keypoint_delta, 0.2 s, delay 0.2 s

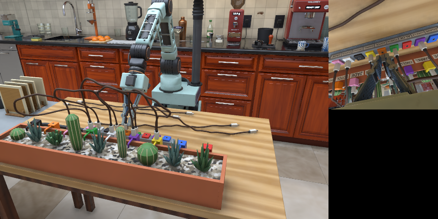R -149 426 822, -18 82 -55, 95 1 -30, 12. Base. Camera 508, -1 42 91, 100 2 0

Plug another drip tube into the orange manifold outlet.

R500505500512500496490500503 B500500500
